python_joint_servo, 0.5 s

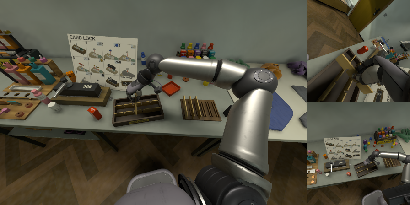R joints 119 42 69 102 -48 -54 -38, 456 -4 104, -1 -1 -100, 8 100 -1, 0, tips 13 35 104, 18 46 105, 6 45 105, -8 32 49. Torso joints 627. Base. Head -13 52. Camera 125 -18 493, 60 -13 -78, -22 -98 0
arm.servo_j([2.072, 0.725, 1.203, 1.782, -0.837, -0.946, -0.658])
arm.gripper.move(0.000)
arm.move_thumb(0.013, 0.035, 0.104)
arm.move_index(0.018, 0.046, 0.105)
arm.move_middle(0.006, 0.045, 0.105)
arm.move_ring(-0.008, 0.032, 0.049)
torso.move(0.627)
base.move(0.000, 0.000, 0.000)
head.move(-0.220, 0.901)

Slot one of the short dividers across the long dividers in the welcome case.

arm.servo_j([1.983, 0.499, 1.220, 1.659, -0.861, -0.844, -0.620])
arm.move_thumb(0.016, 0.061, 0.089)
arm.move_index(0.017, 0.031, 0.098)
arm.move_middle(0.004, 0.033, 0.097)
